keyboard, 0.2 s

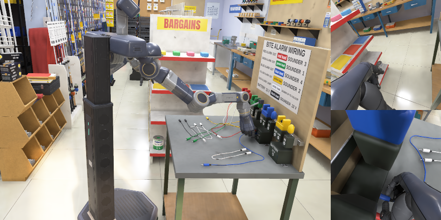R 536 640 1457, 34 83 44, 2 46 -89, 5, tips 15 33 107, 18 60 109, 7 46 63, -10 44 56, -22 42 50. L -110 480 1934, 18 97 -18, -71 0 -71, 72, tips 15 12 123, 15 -106 124, 6 -44 74, -10 -40 66, -21 -39 59. Base. Camera 661, 2 33 94, 100 -5 0

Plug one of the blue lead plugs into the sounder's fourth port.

R> a2 r4 s1 z4 thumb 2 0 -2 index 0 2 -1 middle 0 -2 7 ring 0 -1 4 little 1 -2 4
